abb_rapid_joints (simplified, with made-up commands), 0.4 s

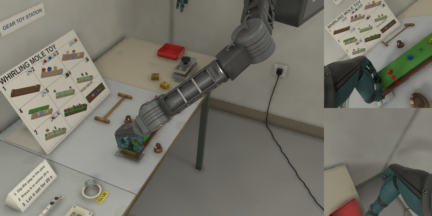R joints 82 17 -91 91 -125 88 -57, 560 25 200, -1 32 -95, 74 -64 -23, 72, tips 15 -12 123, 16 105 124, 6 44 75, -10 40 66. L joints 104 122 -137 68 -39 33 106, 151 792 23, 0 0 -100, -97 -22 0, 12, tips 18 -28 106, 18 -66 108, 6 -44 65, -10 -41 58. Torso joints 384. Base. Camera -514 1404 862, 52 -61 -59, -75 -66 1
T_ROB_R: MoveAbsJ [81.7,16.7,-91.3,91.5,-124.9,87.7,-56.6], v10, fine, tool0;
T_ROB_R: g_MoveTo 72.0;
T_ROB_R: Set_thumb [15.1,-12.3,123.0];
T_ROB_R: Set_index [15.5,105.5,123.8];
T_ROB_R: Set_middle [5.9,43.9,74.7];
T_ROB_R: Set_ring [-10.2,40.0,66.1];
T_ROB_L: MoveAbsJ [104.4,122.1,-137.1,68.0,-38.8,33.2,106.3], v10, fine, tool0;
T_ROB_L: g_MoveTo 11.9;
T_ROB_L: Set_thumb [17.8,-27.9,106.2];
T_ROB_L: Set_index [17.5,-66.0,107.8];
T_ROB_L: Set_middle [6.3,-43.6,64.9];
T_ROB_L: Set_ring [-9.8,-41.1,57.9];
Set_torso [384.0];
Set_base [0.0,0.0,0.0];

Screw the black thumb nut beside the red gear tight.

T_ROB_R: g_MoveTo 71.9;
T_ROB_R: Set_thumb [14.9,-12.0,123.1];
T_ROB_R: Set_index [15.7,105.6,124.2];
T_ROB_R: Set_middle [5.9,43.9,74.6];
T_ROB_R: Set_ring [-10.2,40.2,66.5];
T_ROB_L: MoveAbsJ [76.6,115.4,-131.1,82.4,-30.6,2.1,137.6], v300, fine, tool0;
T_ROB_L: g_MoveTo 16.4;
T_ROB_L: Set_thumb [18.8,-24.9,106.2];
T_ROB_L: Set_index [17.5,-69.1,107.6];
T_ROB_L: Set_middle [6.3,-43.4,69.7];
T_ROB_L: Set_ring [-9.8,-40.8,61.7];
Set_base [0.1,0.0,0.0];
